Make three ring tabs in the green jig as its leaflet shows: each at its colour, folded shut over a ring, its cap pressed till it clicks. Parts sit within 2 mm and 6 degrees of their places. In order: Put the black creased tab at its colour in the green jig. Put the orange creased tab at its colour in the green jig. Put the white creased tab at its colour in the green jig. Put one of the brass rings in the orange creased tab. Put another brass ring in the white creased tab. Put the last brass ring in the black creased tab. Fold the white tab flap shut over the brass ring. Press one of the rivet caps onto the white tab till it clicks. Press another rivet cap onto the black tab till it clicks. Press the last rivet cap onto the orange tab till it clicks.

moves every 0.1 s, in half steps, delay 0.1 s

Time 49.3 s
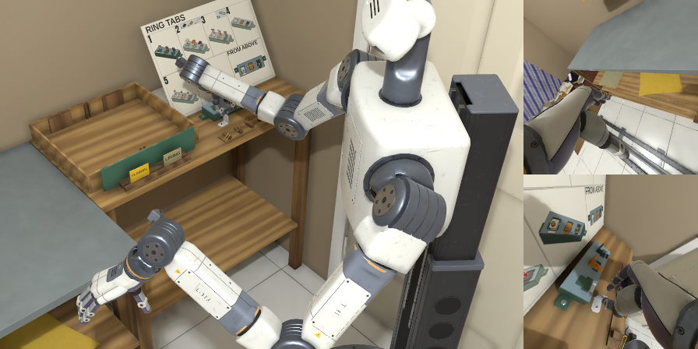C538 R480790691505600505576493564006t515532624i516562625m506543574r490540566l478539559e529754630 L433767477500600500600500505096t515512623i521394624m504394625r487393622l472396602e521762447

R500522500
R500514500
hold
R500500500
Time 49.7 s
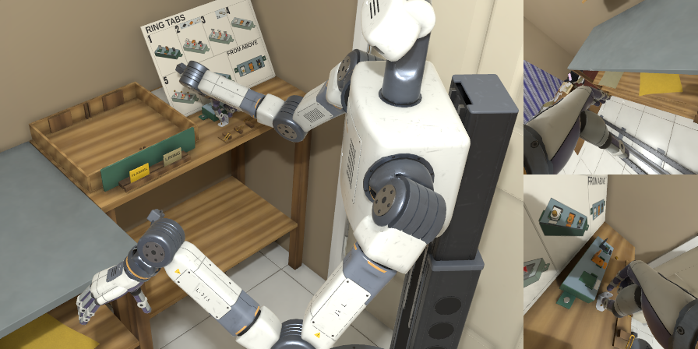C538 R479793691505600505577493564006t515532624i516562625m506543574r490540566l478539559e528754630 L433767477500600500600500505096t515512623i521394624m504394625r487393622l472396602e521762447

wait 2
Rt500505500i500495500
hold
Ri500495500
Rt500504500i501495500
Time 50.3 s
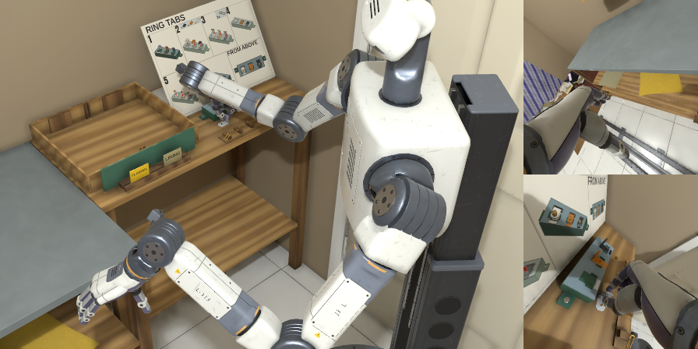C538 R480793691505600505577493564000t515536624i516557626m506543574r490540566l478539559e528754630 L433767477500600500600500505096t515512623i521394624m504394625r487393622l472396602e521762447

Rt500504500i501495500
Rt500504500i501495500
Rt500504500i500496500
Rt500502499i500497499
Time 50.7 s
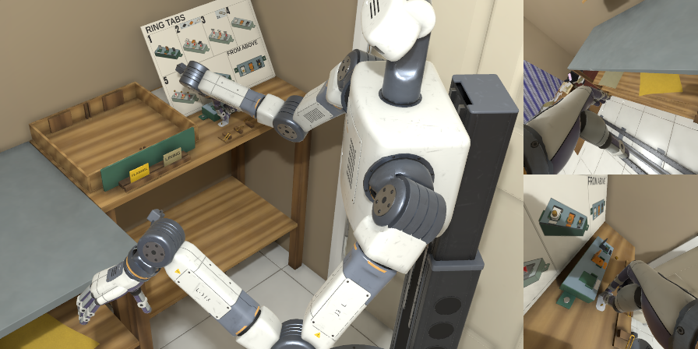C538 R480793691505600505577493564000t515540625i517553626m506543574r490540566l478539559e528754630 L433767477500600500600500505096t515512623i521394624m504394625r487393622l472396602e521762447

Rt501506497i501493497m500500498r500500498l501500498
Rt501508497i502492497m500500497r500500497
Rt501509497i502492497m500500497l501501497
Ri501492497m500500497r500500497
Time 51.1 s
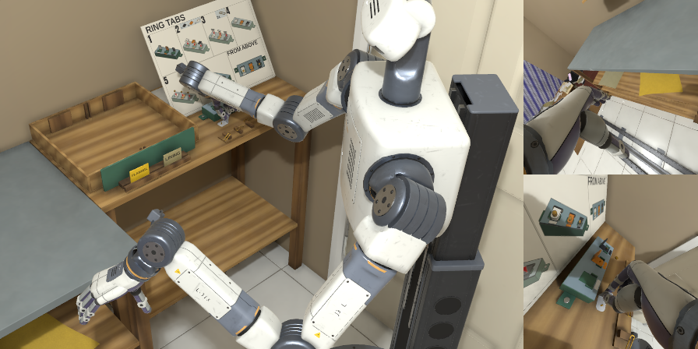C538 R480793691505600505577493564000t515541624i517552625m506543571r490540564l479539557e528754630 L433767477500600500600500505096t515512623i521394624m504394625r487393622l472396602e521762447

Rm500500497r500500497l501500498
Rt501507498m500500497l500500498
Rm500500497r500500497l500500498
R500498500
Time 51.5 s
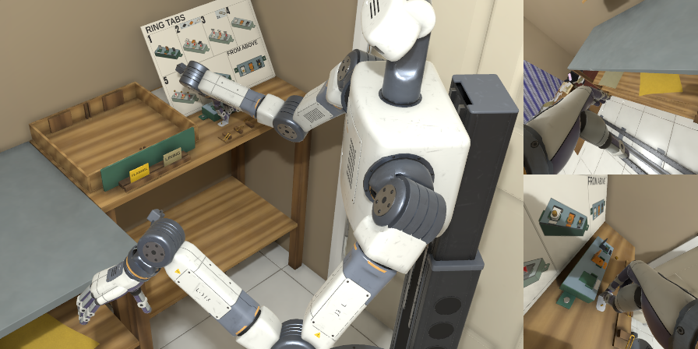C538 R480793691505600505577493564000t515541624i517552625m506543568r490540561l479540555e528754630 L433767477500600500600500505096t515512623i521394624m504394625r487393622l472396602e521762447

R500488500500496500500t501508497m500500497r500501497l500501498e509498509
R500476500500488500500
R500466502504470500500
R498462504506448499500m500501498r500501498l500501498
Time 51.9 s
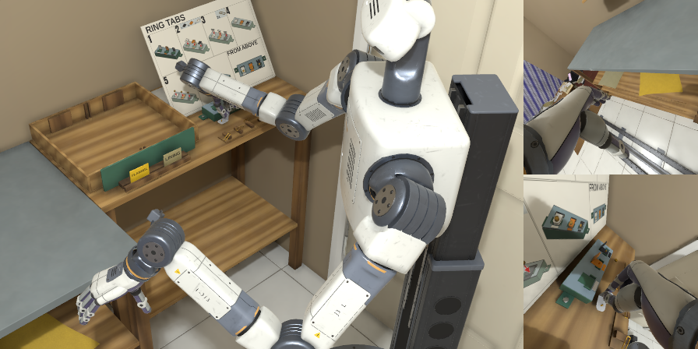C538 R479789692505600506570492571000t515541624i517552625m506543565r490541558l478541553e532755632 L433767477500600500600500505096t515512623i521394624m504394625r487393622l472396602e521762447

R493462511508430499500
R487468515508420499500
R484478520508414499500m500501499r500501499e590492536
R482484526508412501500e592484537
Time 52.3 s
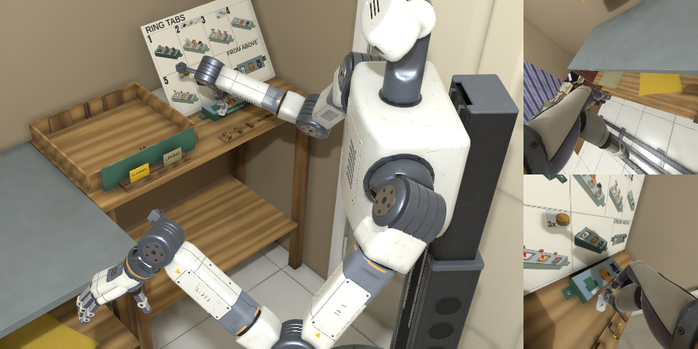C538 R477783694501599513525487596000t515541624i517552625m506545563r490542556l478542551e548755637 L433767477500600500600500505096t515512623i521394624m504394625r487393622l472396602e521762447

R479492530508412501500e588476536
R479498530508416501500e577472533
R477502532508420501500e565466532
R477504532508430501500e549464530
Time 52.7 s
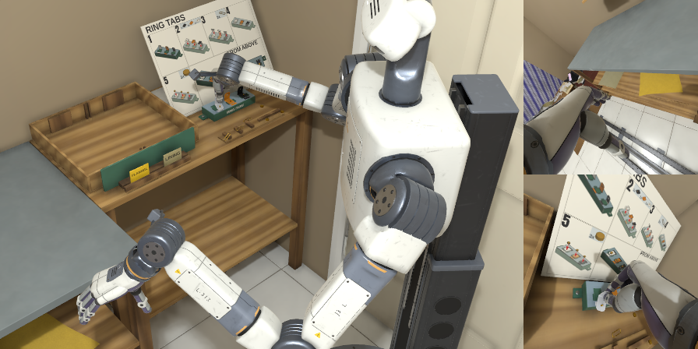C538 R472782700492598517467482593000t515541624i517552625m506545563r490543556l478542551e563750644 L433767477500600500600500505096t515512623i521394624m504394625r487393622l472396602e521762447

R483508528506450501500
R490514519502470502500
R495512511500488502500
hold
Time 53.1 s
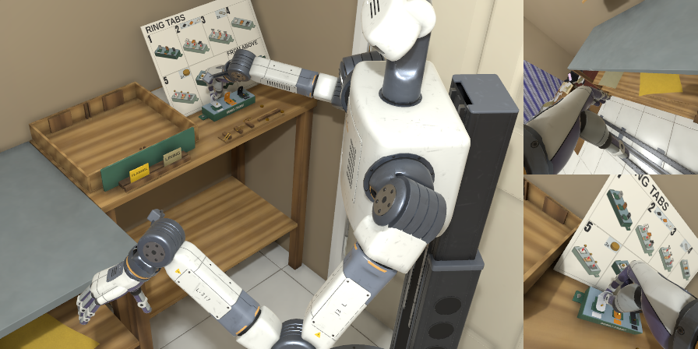C538 R469784704488598517445479581000t515541624i517552625m506545563r490543556l478542551e567745648 L433767477500600500600500505096t515512623i521394624m504394625r487393622l472396602e522762447

R500502500500500502500
hold
R500500500
hold
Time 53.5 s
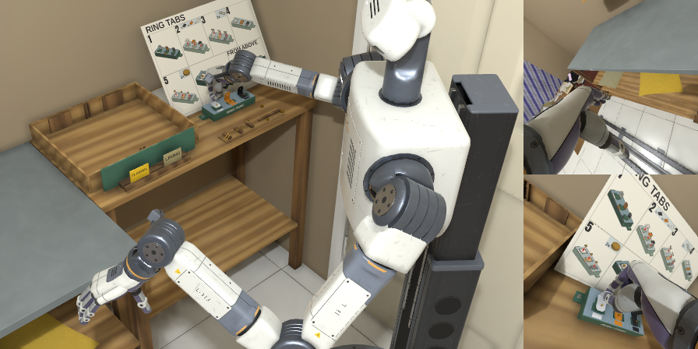C538 R469784704487598517445479581000t515541624i517552625m506545563r490543556l478542551e567746647 L433767477500600500600500505096t515512623i521394624m504394625r487393622l472396602e521762447

hold
R500506500
R500512500502502500500
R500514500
R500510500
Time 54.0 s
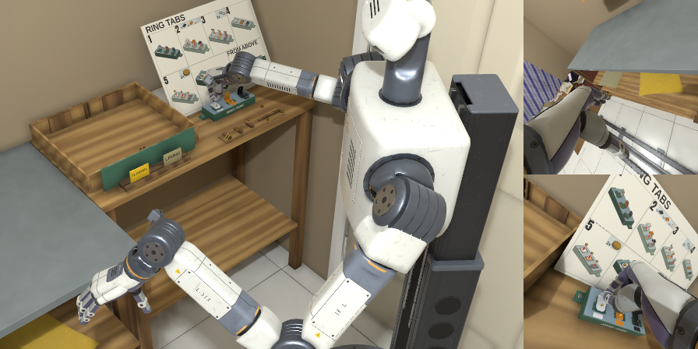C538 R469786704487598518445478581000t515541624i517552625m506545563r490543556l478542551e567747647 L433767477500600500600500505096t515512623i521394624m504394625r487393622l472396602e521762447

R500506500498500498500
R500504500496500496500
R498502502491500495500
R498504504491500493500
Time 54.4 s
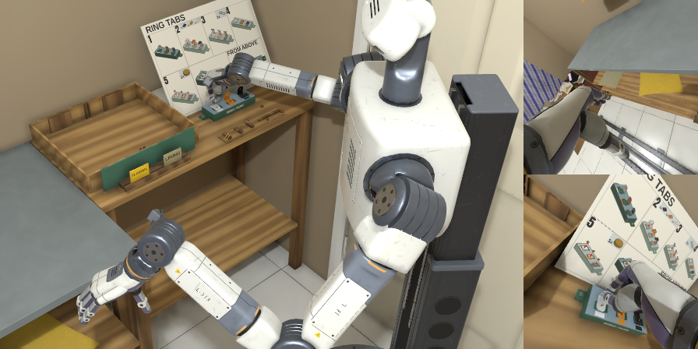C538 R469787704489598515445482582000t515541624i517552625m506545563r490543556l478542551e566746647 L433767477500600500600500505096t515512623i521394624m504394625r487393622l472396602e521762447

R498502502493500495500
hold
hold
hold
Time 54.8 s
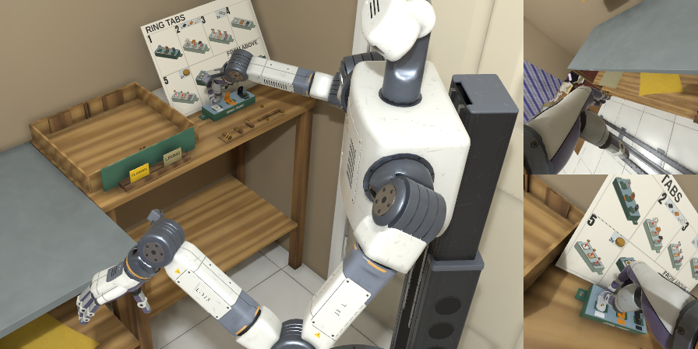C538 R469787705492599512445485582000t515541624i517552625m506545563r490543556l478542551e564745648 L433767477500600500600500505096t515512623i521394624m504394625r487393622l472396602e521762447

hold
Rt501504499i501496499
Rt500499500i500499500
Rt500498500i500502500
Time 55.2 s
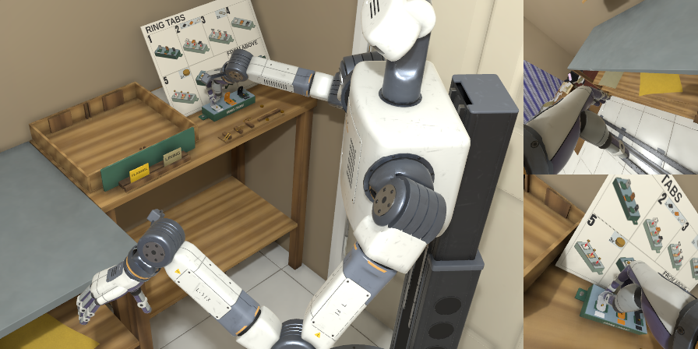C538 R469787705492599512445485582000t515540624i517553626m506545563r490543556l478542551e564745648 L433767477500600500600500505096t515512623i521394624m504394625r487393622l472396602e521762447

Rt500496500i499504500
Rt500493500i499509500m500500502r500499502l500499501
Rt500492500i499509499m500498506r500497503l501497503
Rt500495501i499506500m500499504r500498506l501498505
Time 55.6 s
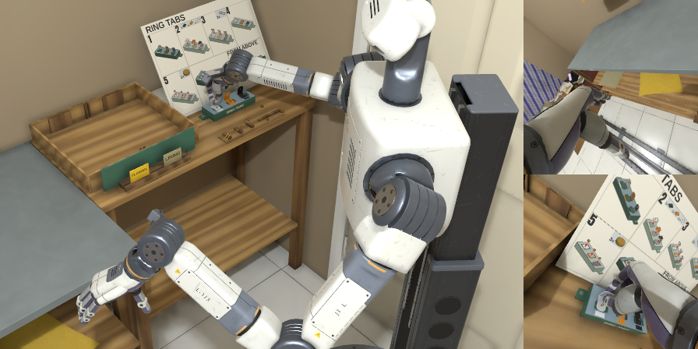C538 R469787705492599512445485582003t515534624i516559625m507545565r490541558l478540552e565745648 L433767477500600500600500505096t515512623i521394624m504394625r487393622l472396602e521762447

Rt500498500m500499507r500499504
R500490500m500500505r500500503l500500502
R500476500m500500505r500500502l500500502
R505462493r500500502
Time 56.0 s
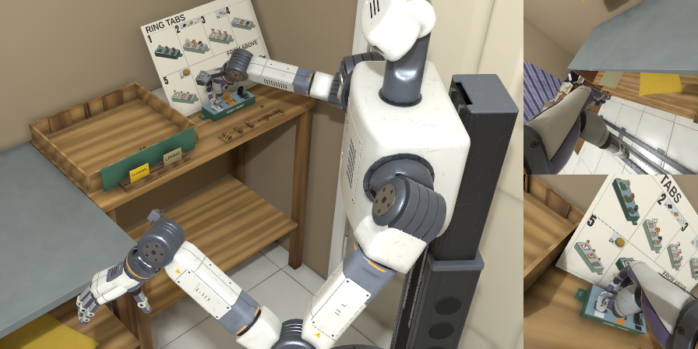C538 R469785705492599512445485582006t515532624i515562626m507544572r490540562l479539556e565744649 L433767477500600500600500505096t515512623i521394624m504394625r487393622l472396602e521762447

R514456483m500500502r500500502
R522462474r500500502l500500502
R527482469r500500502
R522498474
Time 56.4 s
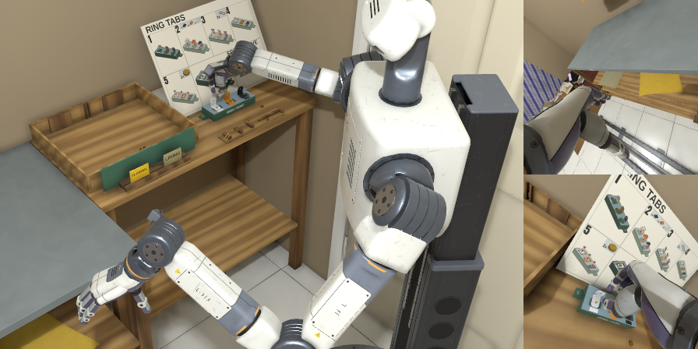C538 R473778700491599512445485582006t515532624i515562626m507544574r490540565l478539558e570744649 L433767477500600500600500505096t515512623i521394624m504394625r487393622l472396602e521762447

R513504487r500500501l501500501
hold
R500500500
hold
hold
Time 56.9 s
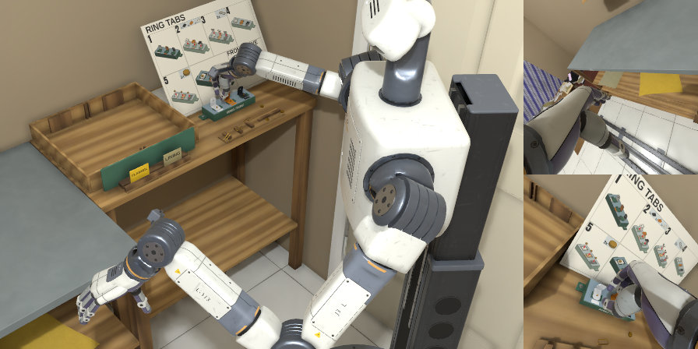C538 R475778698492599512445485582006t515532624i515562626m507544574r490540566l479539559e571745648 L433767477500600500600500505096t515512623i521394624m504394625r487393622l472396602e521762447

Rt500495501i499506501
Rt500482503i499520502
Rt500469502i499532501
Rt501465499i500533498
Rt500472496i501524496
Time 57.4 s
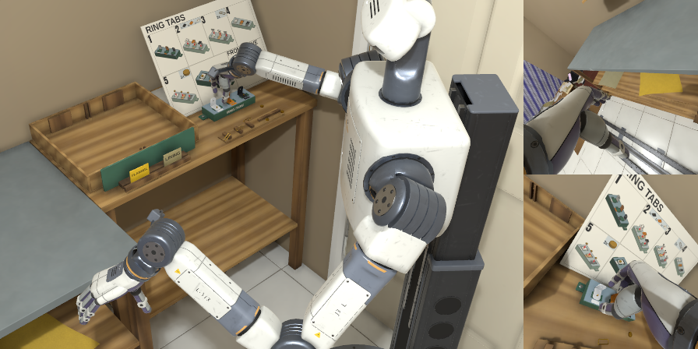C538 R475778698492599512445485582042t515509627i514588628m507544574r490540566l479539559e571745648 L433767477500600500600500505096t515512623i521394624m504394625r487393622l472396602e521762447

hold
Rt500493498
hold
hold
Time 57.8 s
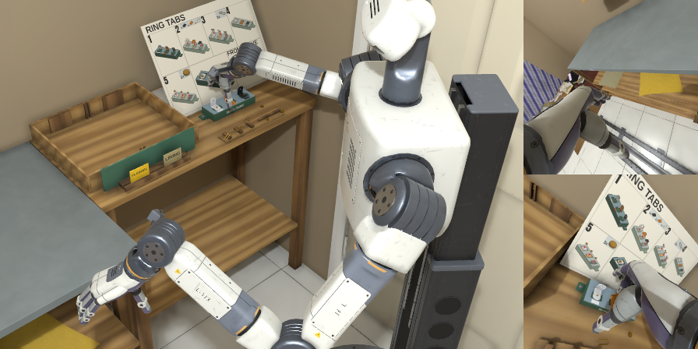C538 R475778698492599512445485582072t515488623i515605624m507544574r490540566l479539559e571745648 L433767477500600500600500505096t515512623i521394624m504394625r487393622l472396602e521762447

R504502496t500505501i500495501
R509504489t500512501i500488501
R513506485498498498500t500513501i500487501
R516508480498494498500t500512498i500487494e522498498
R520512476496492496500t500511492i500487486
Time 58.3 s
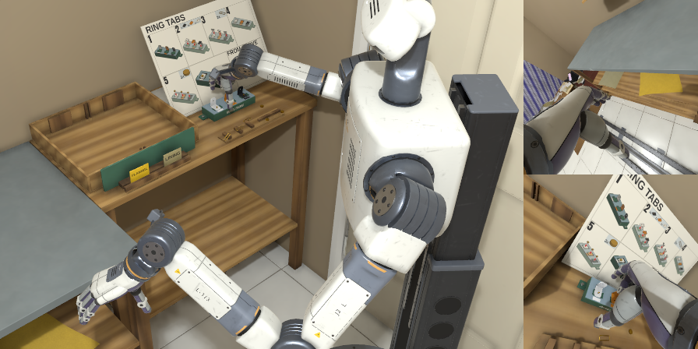C538 R476779696492599511444486582053t515500624i515592625m507544574r490540566l479539559e574745647 L433767477500600500600500505096t515512623i521394624m504394625r487393622l472396602e521762447

R523512472496492496500t500513484i501488483
R527512469496490496500t500510485i501490488
R531514465493488495500t501511489i502490495
R531516463493488495500t501511496i501490499
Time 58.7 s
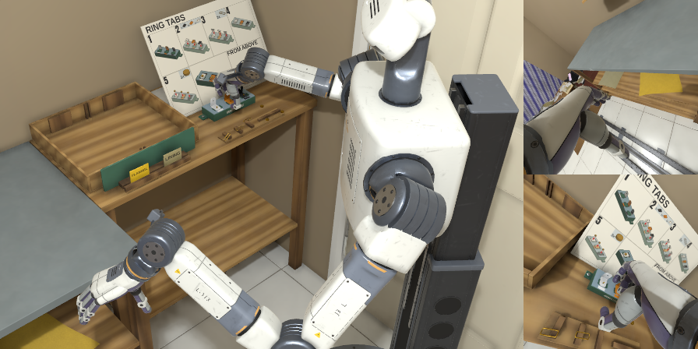C538 R481782690494599508438490578030t516515609i516576608m507544574r490540566l479539559e581746645 L433767477500600500600500505096t515512623i521394624m504394625r487393622l472396602e521762447

R529516463493488495500t501510498i501490500
R527518467493488495500t501510500i500495500
R523518472493488495500t500503500i500499500
R518522476496490496500t500497500i501498499m500500499r500500499l500500499
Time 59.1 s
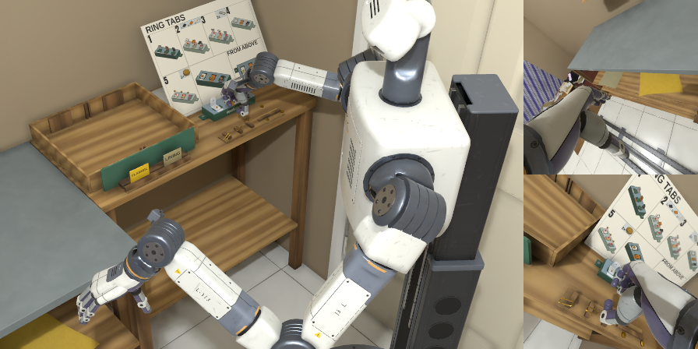C538 R487785683497600503432496573013t517527607i517566608m507544574r490540566l479539559e587745643 L433767477500600500600500505096t515512623i521394624m504394625r487393622l472396602e521762447

R514524483496492496500t500498500i500498500m499500500r499500500l500500501
R511526487496494496500t500502500
R507524493m500500501r500500501l500500501
R504520498498498498500t500500499i500499500
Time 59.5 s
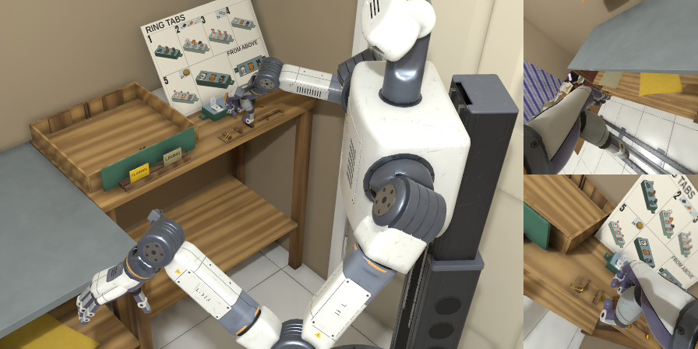C538 R490790679500600500428499569012t517527607i518564608m506544574r490540566l479539560e589746642 L433767477500600500600500505096t515512623i521394624m504394625r487393622l472396602e521762447

R500516500t501502499i501497499m500500499r500500499l500500498
R498512500500498500500t500501500i500499500m499500500r500501500l500500499
R500510500t500503499i500497499m500500498r500500498l500500499
R500506500t500501500i499502500m500500501r500500501l500500501
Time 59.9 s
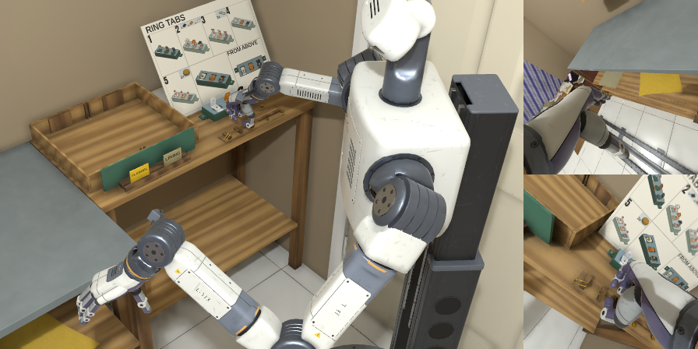C538 R490793679500600500427500568009t517529606i518563607m506543574r490540566l479539559e589747641 L433767477500600500600500505096t515512623i521394624m504394625r487393622l472396602e521762447

hold
Rt500500501r500500501
hold
hold
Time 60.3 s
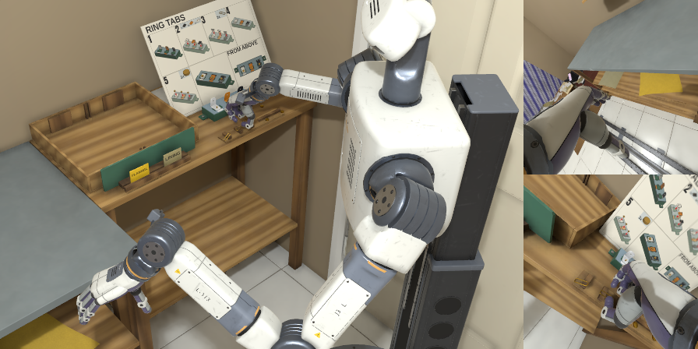C538 R490794679500600500427500568009t517530606i518565607m506543574r490540566l478539560e589747641 L433767477500600500600500505096t515512623i521394624m504394625r487393622l472396602e521762447

R500508500
R500516500
R502522500
R500518500
R500512500
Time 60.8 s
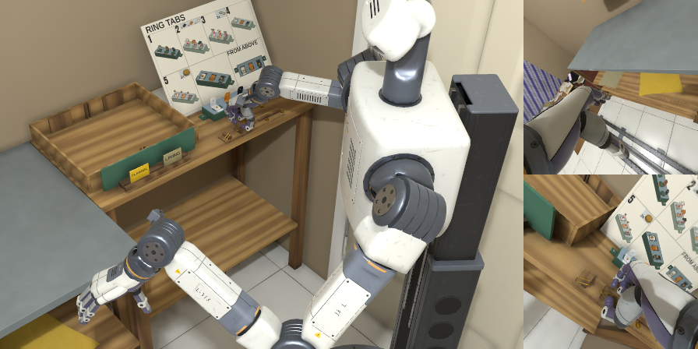C538 R490797679500600500427500568009t517530606i518565607m506543574r490540566l478539560e589748640 L433767477500600500600500505096t515512623i521394624m504394625r487393622l472396602e521762447

R500504500
Ri500500501
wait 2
Rt500505500i500495500
hold
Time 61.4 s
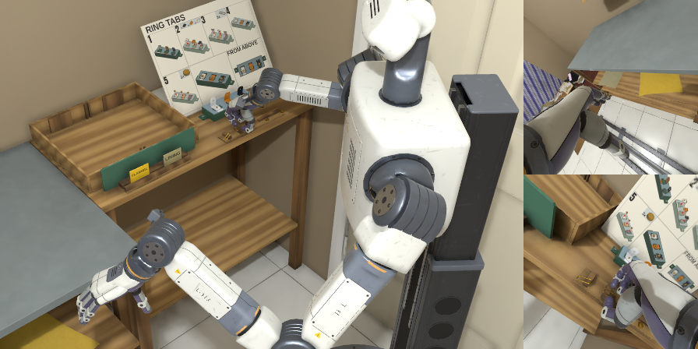C538 R490797679500600500427500568008t517531607i518564608m506543574r490540566l478539560e589748640 L433767477500600500600500505096t515512623i521394624m504394625r487393622l472396602e521762447

hold
Ri500495500
hold
Rt500497500i500495500
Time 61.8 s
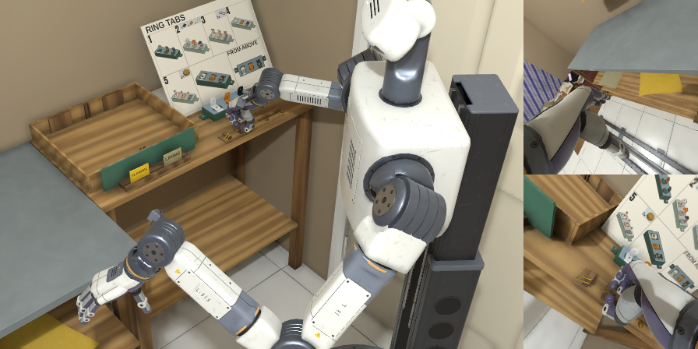C538 R490797679500600500427500568001t517535606i518558608m506543574r490540566l478539560e589748640 L433767477500600500600500505096t515512623i521394624m504394625r487393622l472396602e521762447

Rt500496500i500495501
hold
Ri500495500
Rt500503499i500499499m500500499r500500499
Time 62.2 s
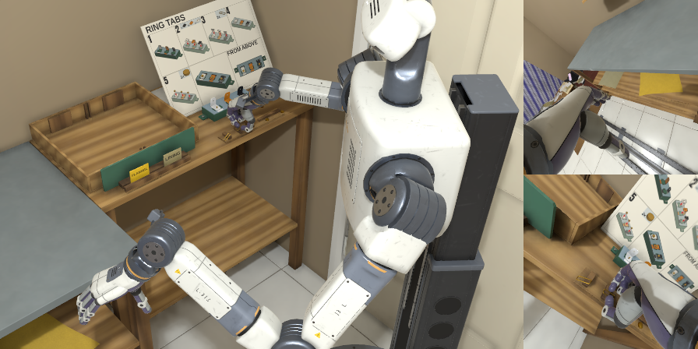C538 R490797679500600500427500568002t517531606i519553608m506543574r490540566l478539560e589748640 L433767477500600500600500505096t515512623i521394624m504394625r487393622l472396602e521762447

Rt501506498i501497498m500500497r500500497l501500497
hold
Rm500500497r500500497
Rm500500497r500500497l501500497
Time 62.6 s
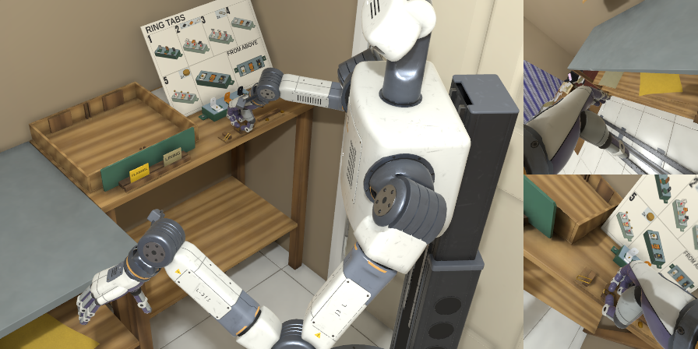C538 R491797679500600500427500568000t518533607i519554608m506543571r490540563l479539557e589748640 L434767477500600500600500505096t515512623i521394624m504394625r487393622l472396602e521762447

Rm500500497r500500497
Rm500500497r500500497
Rm500500497r500501497l500501498
R500498500
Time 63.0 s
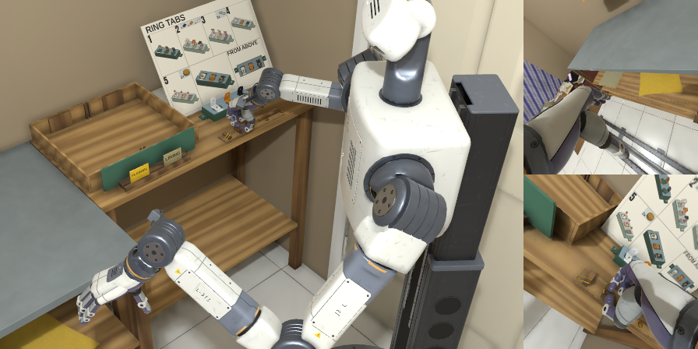C538 R491797679500600500427500568000t518534607i519554608m506543567r490540560l479539554e589748640 L434767477500600500600500505096t515512623i521394624m504394625r487393622l472396602e521762447

R500488500m500500497
R498474500m500501498r499501499l500501499
R496452504
R495436513
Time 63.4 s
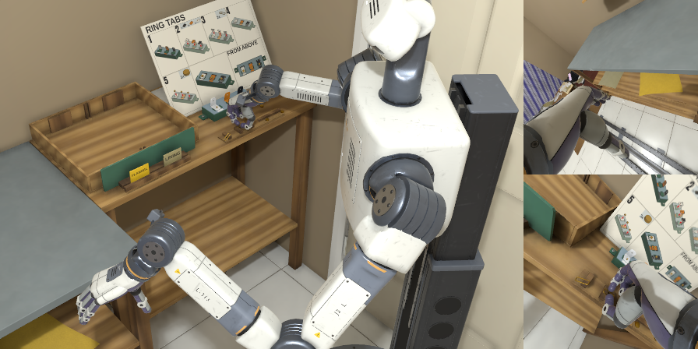C538 R490792679500600500427500568000t518534607i519554608m506544565r490541558l479541553e589746641 L433767477500600500600500505096t515512623i521394624m504394625r487393622l472396602e521762447

R488436543500502500500
R477448575
R467470598500502500500
R466490604500502500500
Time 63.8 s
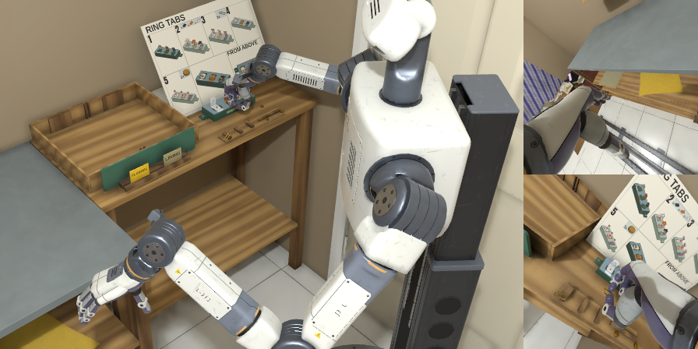C538 R486782692500600500428500569001t518534607i519554608m506544565r490541558l478541553e582741648 L433767477500600500600500505096t515512623i521394624m504394625r487393622l472396602e521762447

R471500595e447468535
R476502585502502500500
R480506568502502500500
R483510552
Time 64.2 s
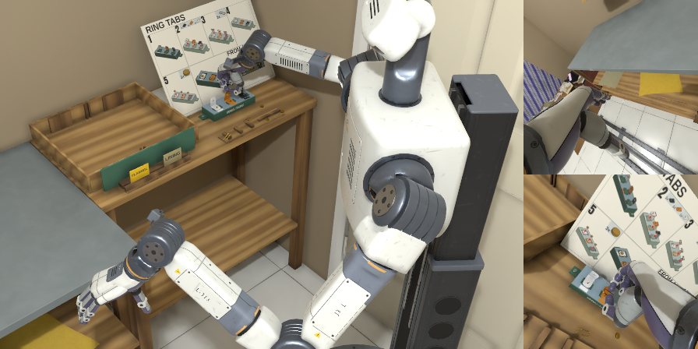C538 R481782709500600500429500570001t518534607i519554608m506544565r490541558l478541553e572735654 L433767477500600500600500505096t515512623i521394624m504394625r487393622l472396602e521762447

R489514533
R496516516
R499512506
hold
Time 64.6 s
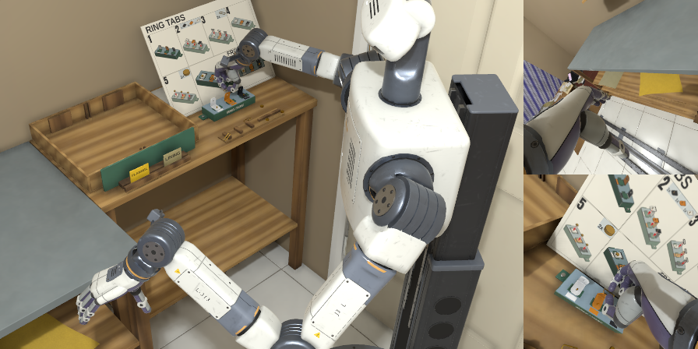C538 R480785714500600500429500570001t518534607i519554608m506544565r490541558l478541553e568734655 L433767477500600500600500505096t515512623i521394624m504394625r487393622l472396602e521762447

hold
hold
R502510500500506500500
R502518500500512500500
R502524502
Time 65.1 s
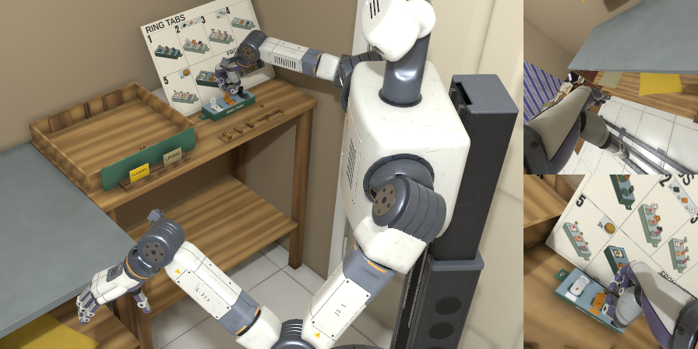C538 R480787714500600500432500573001t518534607i519554608m506544565r490541558l478541553e568735655 L433767477500600500600500505096t515512623i521394624m504394625r487393622l472396602e521762447

R498524502
R498522504
R496518504
hold
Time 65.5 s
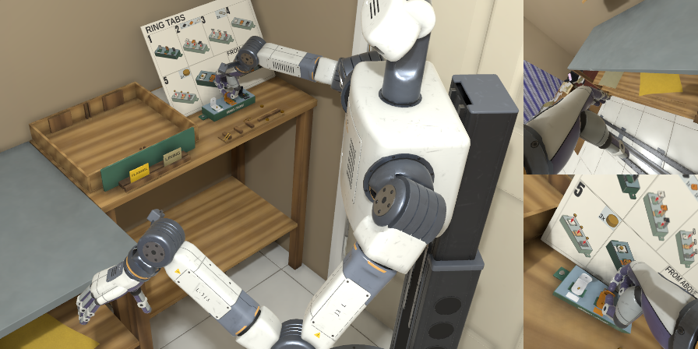C538 R479791715500600500433500574001t518534607i519554608m506544565r490541558l478541553e566737654 L433767477500600500600500505096t515512623i521394624m504394625r487393622l472396602e521762447

hold
R500500500
hold
hold
Rt500502499i500498499
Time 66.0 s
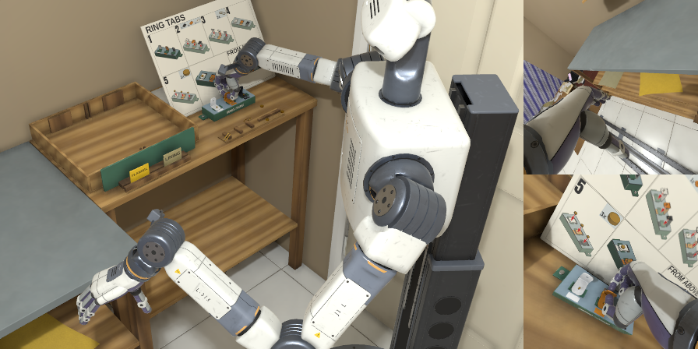C538 R479792715500600500433500574001t518534607i519554608m506544565r490541558l478541553e566737654 L433767477500600500600500505096t515512623i521394624m504394625r487393622l472396602e521762447

Rt499500500i500499500
R500498500t500498500i500502500
Rt500495500i500505500
Rt500493501i499510500m500500502r500500502l500500502
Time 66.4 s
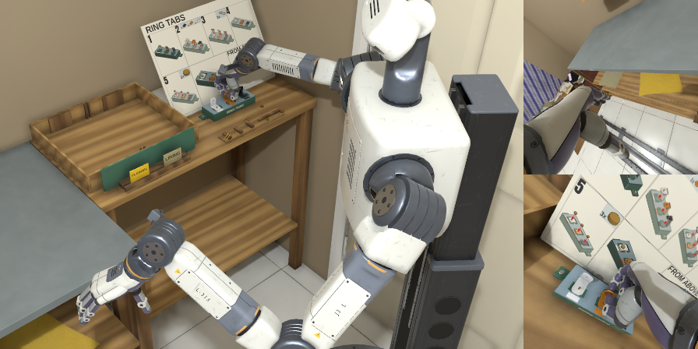C538 R479792715500600500433500574004t518532607i519556608m506544565r490541558l478541553e566737654 L433767477500600500600500505096t515512623i521394624m504394625r487393622l472396602e521762447

Rt500497500m500499505r500500503l500500503
Ri499505499m500500506r500500504
Rt500502499m500500506r500500504
R500490496m500500505l501498503
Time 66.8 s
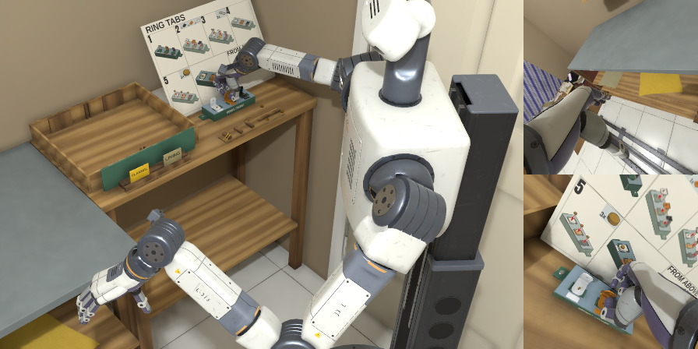C538 R479792715500600500433500574010t517529607i518564608m506544571r490541562l478541555e566737654 L433767477500600500600500505096t515512623i521394624m504394625r487393622l472396602e521762447

R501472488r500500502l501498503
R502464462505500493500r500500502
R503472423515500485500l500500502
R503486387524498474500
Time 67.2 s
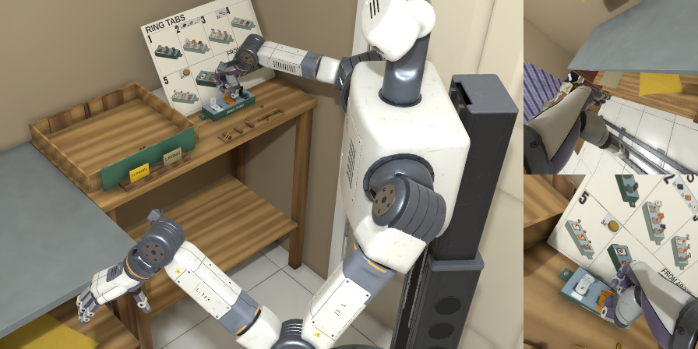C538 R480786707505600505433500574009t517530606i518564608m506544574r490541565l479539559e570736654 L433767477500600500600500505096t515512623i521394624m504394625r487393622l472396602e521762447

R503496367531498465500r500499501e510496501
R503504361533498463500e486492505
R504506369533498465500
R503512387527498469500
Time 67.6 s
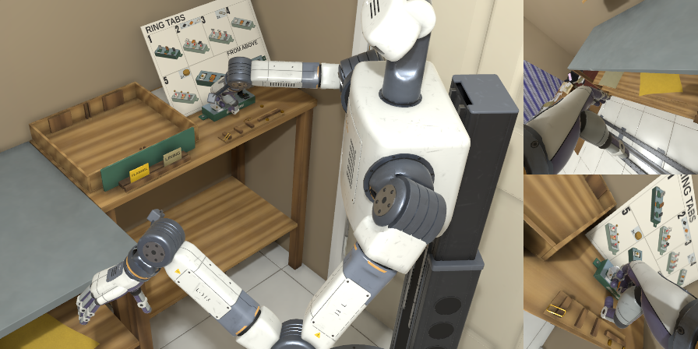C538 R482786682527593527431499573009t517530606i518564608m506544574r490540566l478539559e569736654 L433767477500600500600500505096t515512623i521394624m504394625r487393622l472396602e521761447

R504522411520498476500
R501532444512498483500
R499534472
R501526492502500496500
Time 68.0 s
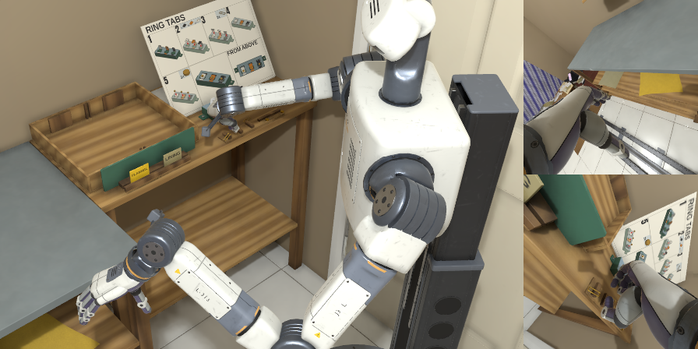C538 R482790669537585537430500572009t517530606i518564608m506544574r490540566l478539559e563740652 L433767477500600500600500505096t515512623i521394624m504394625r487393622l472396602e522761447

R500514500
R500506500
hold
hold
hold
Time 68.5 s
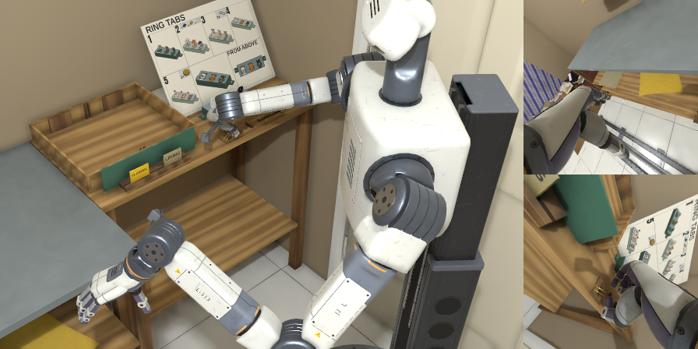C538 R483792669538585537430500572009t517530606i518564608m506544574r490540566l478539559e563741651 L433767477500600500600500505096t515512623i521394624m504394625r487393622l472396602e522761447

R500508500
R502516498
R502520498
R500516500
R498510500
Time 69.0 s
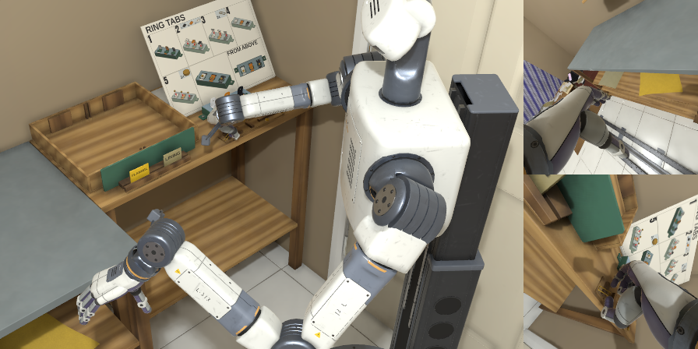C538 R483795669538585537431500572009t517530606i518564608m506544574r490540566l478539559e563743650 L433767477500600500600500505096t515512623i521394624m504394625r487393622l472396602e522761447

R500504500
hold
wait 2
Rt500505500i500495500
hold
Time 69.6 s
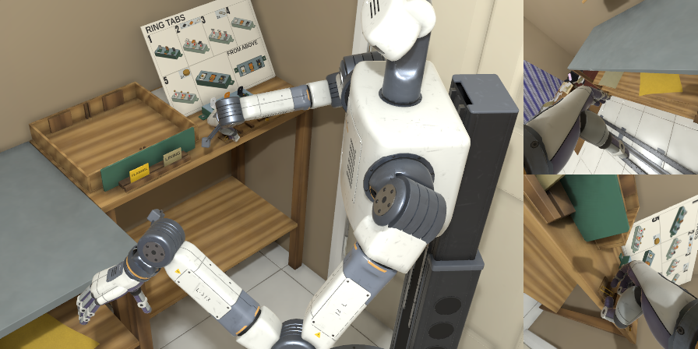C538 R483796669538585537430500572009t517530606i518564608m506544574r490540566l478539559e563743650 L433767477500600500600500505096t515512623i521394624m504394625r487393622l472396602e522761447

Ri500495500
Ri501495500
Rt500501500i501495500
Rt500497500i501495500
